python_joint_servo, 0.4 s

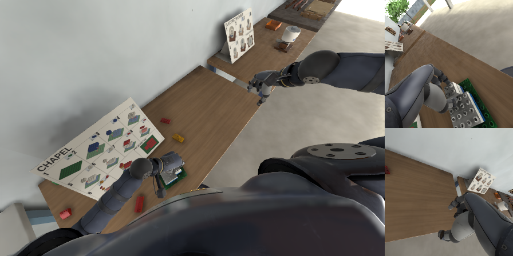R joints 33 107 -42 136 67 -46 50, 397 -373 317, 0 1 -100, 100 0 0, 39, tips 15 10 125, 15 84 126, 6 43 74, -10 41 66, -21 39 60. L joints 1 29 -50 125 30 -66 -17, 273 12 64, 0 0 -100, -29 96 0, 22, tips 15 -21 124, 15 -71 125, 6 -45 63, -10 -42 57, -22 -42 52. Torso joints 811. Base. Head -17 60. Camera 114 -20 706, 48 -15 -87, -29 -96 0
right.servo_j([0.578, 1.874, -0.726, 2.379, 1.166, -0.807, 0.865])
right.gripper.move(0.039)
right.move_thumb(0.015, 0.010, 0.125)
right.move_index(0.015, 0.084, 0.126)
right.move_middle(0.006, 0.043, 0.074)
right.move_ring(-0.010, 0.041, 0.066)
right.move_little(-0.021, 0.039, 0.060)
left.servo_j([0.013, 0.511, -0.871, 2.177, 0.522, -1.146, -0.299])
left.gripper.move(0.022)
left.move_thumb(0.015, -0.021, 0.124)
left.move_index(0.015, -0.071, 0.125)
left.move_middle(0.006, -0.045, 0.063)
left.move_ring(-0.010, -0.042, 0.057)
left.move_little(-0.022, -0.042, 0.052)
torso.move(0.811)
base.move(0.000, 0.000, 0.000)
head.move(-0.299, 1.049)

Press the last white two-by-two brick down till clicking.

right.servo_j([0.579, 1.875, -0.726, 2.380, 1.165, -0.808, 0.866])
right.move_ring(-0.010, 0.041, 0.065)
left.servo_j([0.026, 0.526, -0.855, 2.251, 0.538, -1.209, -0.267])
left.gripper.move(0.023)
left.move_thumb(0.015, -0.020, 0.124)
left.move_index(0.015, -0.072, 0.125)
left.move_middle(0.006, -0.044, 0.074)
left.move_ring(-0.010, -0.041, 0.063)
left.move_little(-0.021, -0.039, 0.058)
base.move(0.000, 0.000, -0.001)
head.move(-0.296, 1.048)
